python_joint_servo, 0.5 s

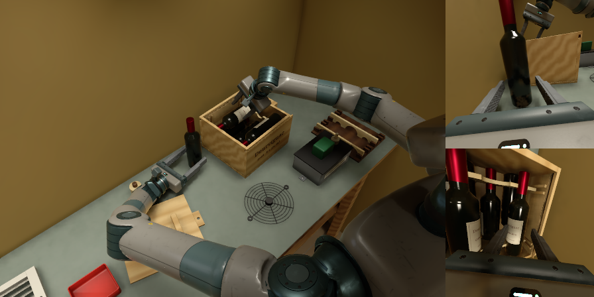R joints 73 19 -71 78 -132 77 -51, 830 -66 147, 53 9 -84, 80 27 53, 63. L joints 69 37 -114 57 -142 -54 40, 768 170 56, 42 -91 -5, -91 -42 0, 86. Torso joints 775. Base. Camera -33 425 989, 61 -29 -73, -45 -90 -2
right.servo_j([1.282, 0.323, -1.232, 1.360, -2.300, 1.340, -0.895])
right.gripper.move(0.063)
left.servo_j([1.198, 0.642, -1.987, 0.998, -2.482, -0.939, 0.698])
left.gripper.move(0.086)
torso.move(0.775)
base.move(0.000, 0.000, 0.000)

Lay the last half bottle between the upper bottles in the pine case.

right.servo_j([1.333, 0.326, -1.196, 1.384, -2.261, 1.413, -0.906])
left.servo_j([1.199, 0.627, -1.988, 0.982, -2.481, -0.935, 0.705])
left.gripper.move(0.048)
